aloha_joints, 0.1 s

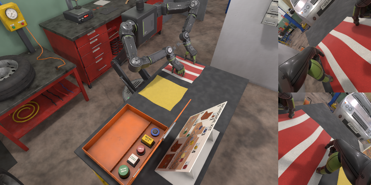R joints 66 41 -85 117 -147 77 -105, 463 -107 14, 0 0 -100, 100 10 0, 53, tips 15 0 124, 15 92 125, 6 44 71, -10 40 63, -21 39 57. L joints 97 34 -124 115 39 -56 95, 469 101 14, 0 -1 -100, -98 18 -1, 55, tips 14 3 124, 14 -92 126, 6 -44 71, -10 -40 63, -21 -39 57. Torso joints 391. Base. Camera 880 -1115 932, -44 52 -73, 80 60 -5
[1.699, 0.601, -2.157, 2.016, 0.676, -0.973, 1.655, 0.58, 0.014, 0.003, 0.124, 0.014, -0.092, 0.126, 0.006, -0.044, 0.071, -0.010, -0.040, 0.063, -0.021, -0.039, 0.057, 1.144, 0.710, -1.490, 2.040, -2.569, 1.339, -1.831, 0.55, 0.015, 0.000, 0.124, 0.015, 0.092, 0.125, 0.006, 0.044, 0.071, -0.010, 0.040, 0.063, -0.021, 0.039, 0.057, 0.391, 0.000, 0.000, 0.000]

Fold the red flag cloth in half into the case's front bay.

[1.686, 0.598, -2.163, 2.009, 0.669, -0.969, 1.657, 0.42, 0.015, -0.012, 0.125, 0.015, -0.079, 0.126, 0.006, -0.044, 0.069, -0.010, -0.040, 0.061, -0.020, -0.039, 0.056, 1.137, 0.710, -1.496, 2.034, -2.572, 1.333, -1.832, 0.39, 0.016, 0.011, 0.125, 0.016, 0.081, 0.126, 0.006, 0.044, 0.068, -0.010, 0.041, 0.062, -0.021, 0.040, 0.056, 0.390, 0.000, 0.000, 0.000]
